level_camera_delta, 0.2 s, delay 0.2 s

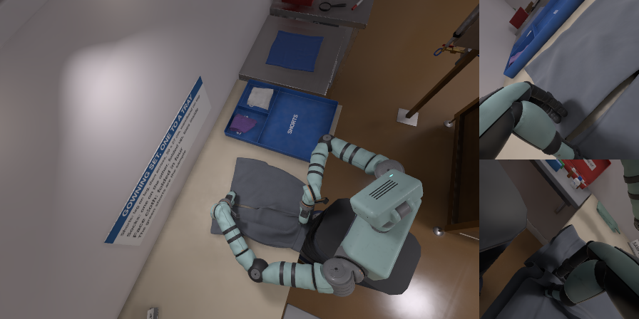R 201 1199 163, 0 100 0, -37 0 -93, 0, tips 12 27 105, 18 40 105, 3 40 106. L -149 1200 273, 0 100 1, -24 1 -97, 51, tips 12 9 104, 18 -55 105, 3 -55 105. Base. Camera 1213, -9 92 39, 100 10 0

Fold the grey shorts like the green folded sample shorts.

R500503501500500500499t507543474i496473482m502484490 L499505498499500500494t500500500i500506500m500506500 B500500500
